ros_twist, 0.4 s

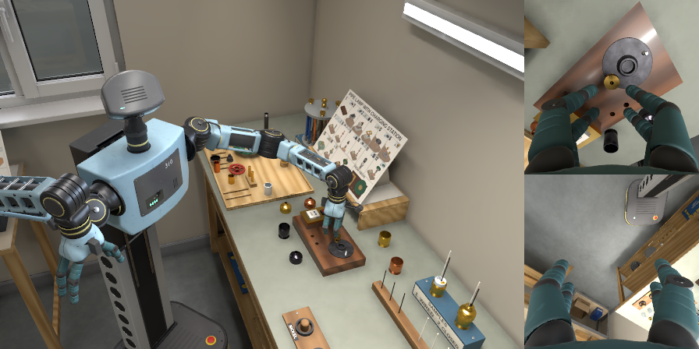R 271 -389 424, 0 0 -100, 0 100 0, 112, tips 19 -66 131, 19 66 131, -19 66 131, -19 -66 131. L 559 348 101, 1 1 -100, 17 -99 0, 36, tips 18 26 131, 19 -26 131, -19 -26 131, -19 26 131. Base. Camera 920 -759 1175, -41 69 -59, 86 51 0

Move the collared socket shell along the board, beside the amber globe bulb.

right_twist: {linear: {x: 0.000, y: 0.000, z: 0.000}, angular: {x: 0.00, y: 0.00, z: 0.00}}
right_gripper: {position: 0.112}
right_thumb: {thumb_x: 0.000, thumb_y: 0.000, thumb_z: 0.000}
right_index: {index_x: 0.000, index_y: 0.000, index_z: 0.000}
right_middle: {middle_x: 0.000, middle_y: 0.000, middle_z: 0.000}
right_ring: {ring_x: 0.000, ring_y: 0.000, ring_z: 0.000}
left_twist: {linear: {x: -0.001, y: 0.001, z: 0.033}, angular: {x: 0.00, y: 0.00, z: 0.00}}
left_gripper: {position: 0.036}
left_thumb: {thumb_x: 0.000, thumb_y: 0.000, thumb_z: 0.000}
left_index: {index_x: 0.000, index_y: 0.000, index_z: 0.000}
left_middle: {middle_x: 0.000, middle_y: 0.000, middle_z: 0.000}
left_ring: {ring_x: 0.000, ring_y: 0.000, ring_z: 0.000}
cmd_vel: {linear: {x: 0.000, y: 0.000}, angular: {z: 0.000}}
